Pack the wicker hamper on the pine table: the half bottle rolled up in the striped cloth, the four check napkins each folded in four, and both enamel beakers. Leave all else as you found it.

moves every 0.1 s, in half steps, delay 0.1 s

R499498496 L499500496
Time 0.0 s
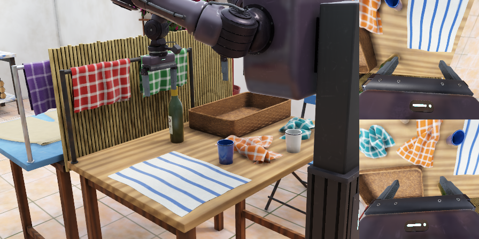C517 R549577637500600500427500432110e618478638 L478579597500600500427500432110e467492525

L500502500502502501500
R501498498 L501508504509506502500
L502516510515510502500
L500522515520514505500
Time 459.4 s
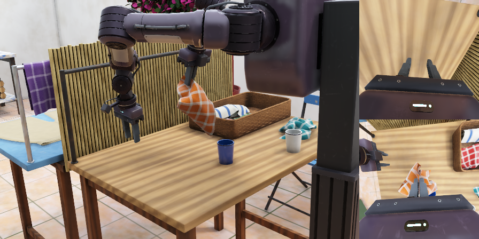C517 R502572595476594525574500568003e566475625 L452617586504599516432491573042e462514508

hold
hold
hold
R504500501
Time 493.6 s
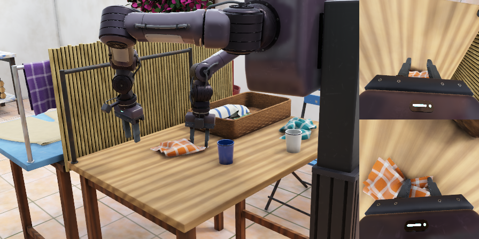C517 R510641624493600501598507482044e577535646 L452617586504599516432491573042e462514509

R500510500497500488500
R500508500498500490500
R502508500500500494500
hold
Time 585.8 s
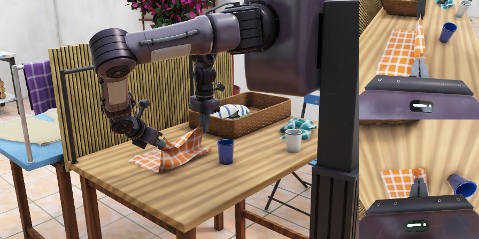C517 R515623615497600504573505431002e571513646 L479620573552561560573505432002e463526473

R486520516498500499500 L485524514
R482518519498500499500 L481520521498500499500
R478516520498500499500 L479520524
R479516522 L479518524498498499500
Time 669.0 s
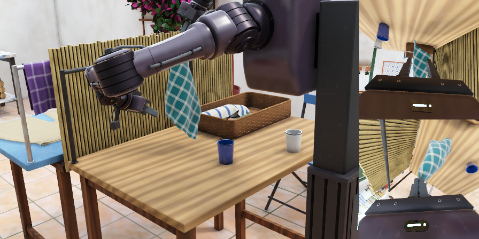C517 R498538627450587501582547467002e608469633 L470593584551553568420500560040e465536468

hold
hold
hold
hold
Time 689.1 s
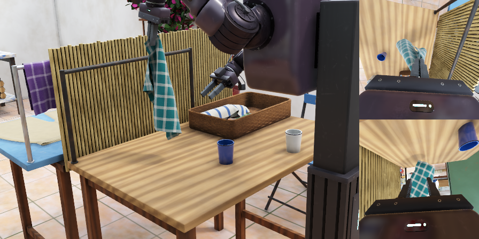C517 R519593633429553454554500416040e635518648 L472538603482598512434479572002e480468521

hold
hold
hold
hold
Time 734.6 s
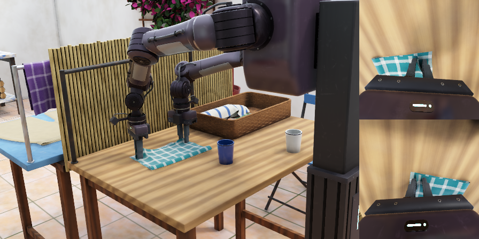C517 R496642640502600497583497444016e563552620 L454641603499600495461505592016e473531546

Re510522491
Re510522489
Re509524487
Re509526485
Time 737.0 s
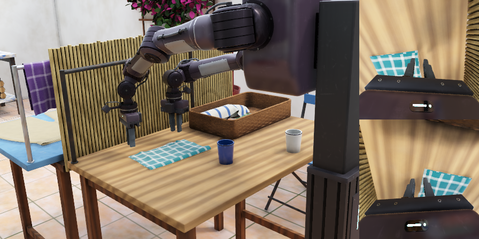C517 R488632648501600496583497444022e561554617 L446631611500600495461504592022e482532555

R503496495
hold
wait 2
L502498493
R503496495 L504500491
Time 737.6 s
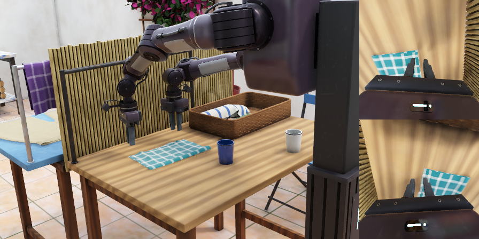C517 R488631648502600496583497444022e561554617 L446631611500600495461504592022e481530554

hold
R503498495
hold
hold
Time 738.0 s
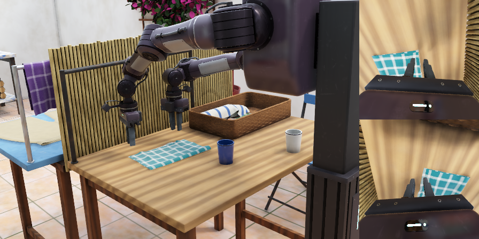C517 R489631647502600496583497444022e561554617 L446631611500600495461504592022e480530553

hold
Re491478506
Re484460510
Re479454507
Re475454500
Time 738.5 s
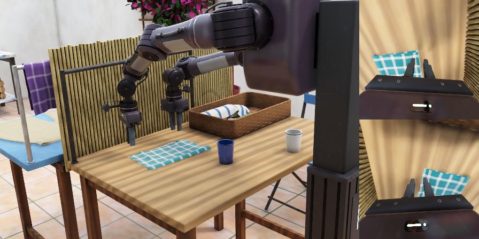C517 R489631648502600496583497444022e560550618 L446631611500600495461504592022e480530553

Re474454494
Re477460490
Re485474491
hold
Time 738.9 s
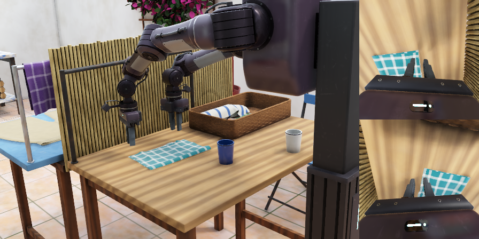C517 R488631648502600496583497444022e555541617 L446631611500600495461504592022e480530553

hold
hold
L506498484501496498505
L509494473503492495514
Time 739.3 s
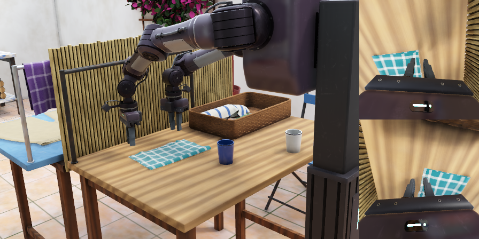C517 R488631648502600496583497444022e554540617 L447631611500600495461504592022e480530554

L513490464506488492500
L520488456510484491524
L522486451510482489500
L522486451510482489534
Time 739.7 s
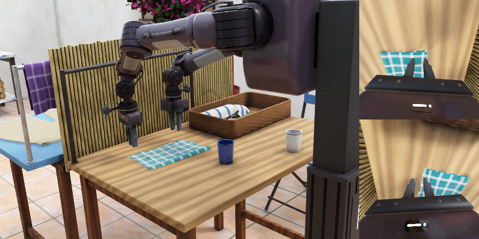C517 R488631648502600496583496444022e554540617 L450629602506600501451502587022e469526540

L521486453510482489500
L521486453510482489534
L521488453509482487500
L521488455510482489510
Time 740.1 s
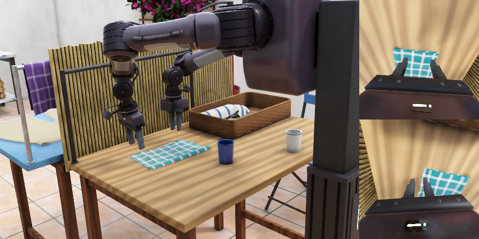C517 R488631648502600496583496444022e554540617 L454626592513599510439500580065e460525522

L518490464508486492500
L512494476505492495500
L507496488503496495500
hold
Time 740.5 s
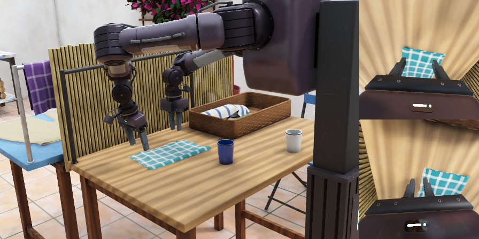C517 R488631647502600496583497444022e554540617 L457624586517597516432500574070e457525508

L500498500500500500500
hold
L501498498
R501496498502498501500
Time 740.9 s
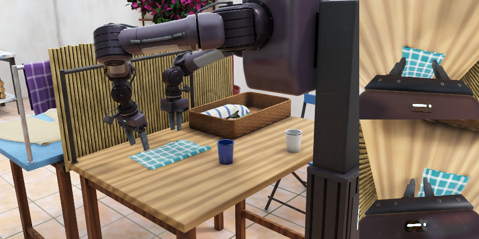C517 R488631648502600496583496444022e554540617 L457624586518597516432500573070e457525507

R494490501503498505500
R483482506506496507500
R473476509509494510500e492488494
R462468506512490513500e493490496
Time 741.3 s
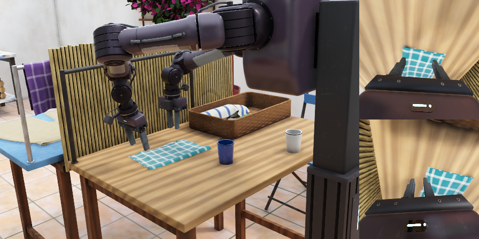C517 R485629649498600500584502446022e555540617 L457624586518597516432500573070e457525507

R455462503514486515500e495492497
R450458498513484517500e495490497
R446454491513480517500e495490497
R447456479512476515500e495492495
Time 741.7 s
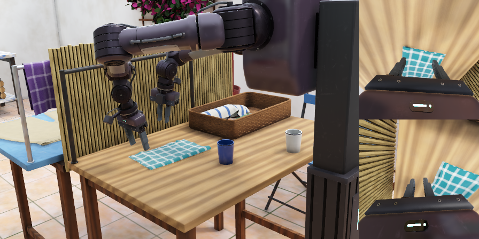C517 R474620650485599509588517457022e553538616 L457624586518597516432500573070e457525507

R450462465510472514500e493488496
R459470453509470512500e493486496
R471480443506468507500e492486494
R487494435502466501500e493488496
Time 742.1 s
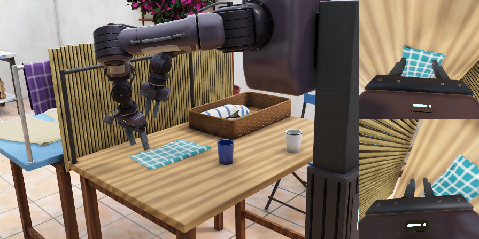C517 R463613642474596512594528479022e553536616 L457624586518597516432500573070e457525507

R501506432501466496500e497490495
R518520433499470490500e494488491
R532526438498472486500e496488493
R546532447498476484500e496492499
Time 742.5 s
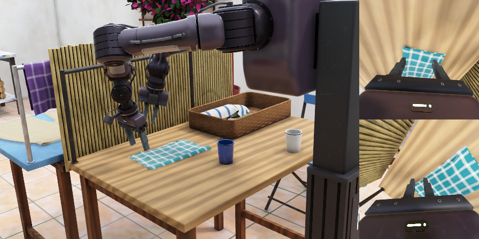C517 R463616627476597505597524503022e552533616 L457624586518597516432500573070e457525507

R555534457497480482500e496490499
R559536466497482480500e495492495
R558532475497486480500e494496493
R553526482499490482500e496496493
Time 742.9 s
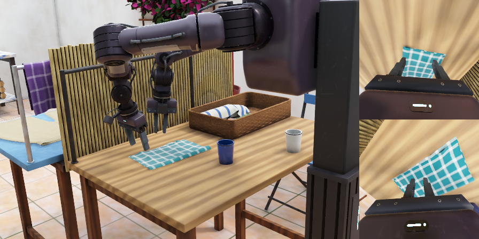C517 R475624619490599501598510517022e552531617 L457624586518597516432500573070e457525507

R545518489500492485500e497496495
R533512493499496490500e495498495
R520506497
R508502498500500498500
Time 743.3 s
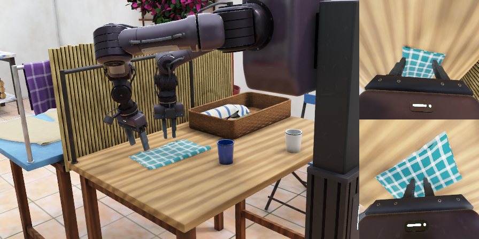C517 R483628617500600500598500522022e552530617 L457624586518597516432500573070e457525507

hold
hold
hold
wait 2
R502498501
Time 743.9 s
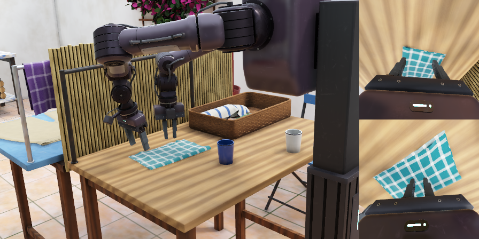C517 R483628617500600500598500522022e551530616 L457624586518597516432500573070e457525507

hold
hold
R502500501500498500506
R502502500500496500500
R503504495500492500520
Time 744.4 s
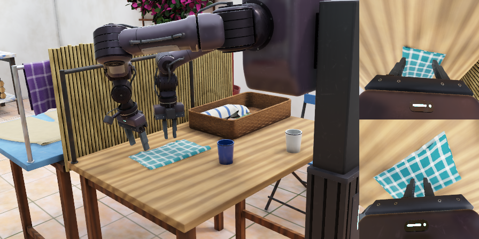C517 R483628617500600500597500523022e551530616 L457624586518597516432500573070e457525507

R502506493500488500500
R502508493500484500516
R500510494500480500500
R500512492500480502516
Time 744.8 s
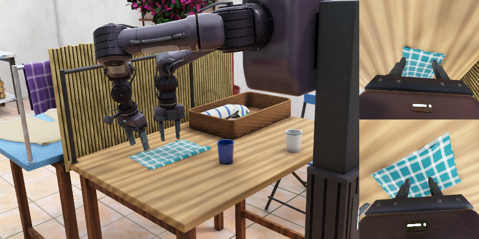C517 R483630616500600500595500531056e551531615 L457624586518597516432500573070e457525507

R502512493500482502500
R503510495500482500515
R500510492500480500500
R500512492500480500515
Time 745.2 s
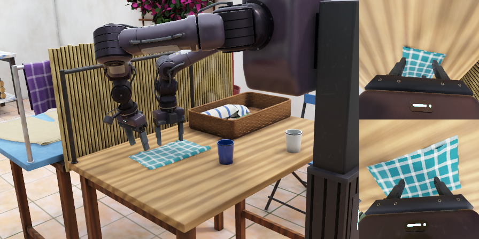C517 R483633615500600500589500545085e550532614 L457624586518597516432500573070e457525507

R502512493500482500500
R502514493500484500500
R500518494500486500500
R500522494500490502500
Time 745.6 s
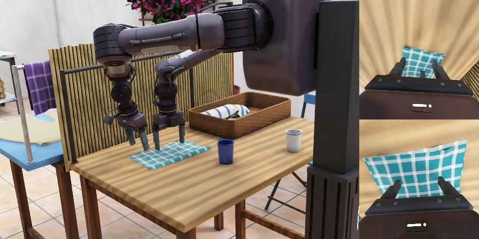C517 R482636614500600500582500557100e549533611 L457624586518597516432500573070e457525507

R503520495500494502500
R503514497500496500500
hold
hold
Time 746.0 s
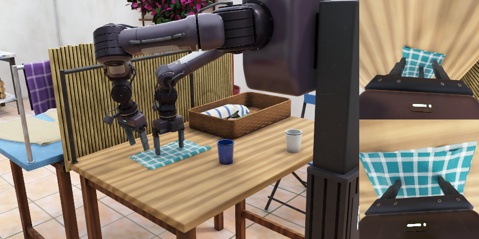C517 R482640613500600500579500562100e548536609 L457624586518597516432500573070e457525507

hold
hold
R502502500
R502504500
R504504499
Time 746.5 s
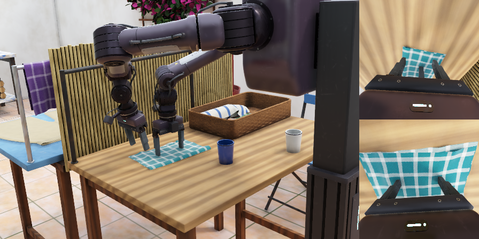C517 R482641613500600500578500562100e548536608 L457624586518597516432500573070e457525507

R504502499
R504504499
R504504499
R506504500500506500500
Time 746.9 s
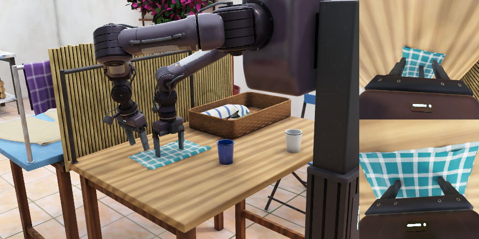C517 R482642613500600500578500562100e548537607 L457624586518597516432500573070e457525507

R508504500500514500500
R511504501500520500500
R511504503500522500500
R511504503500522500500
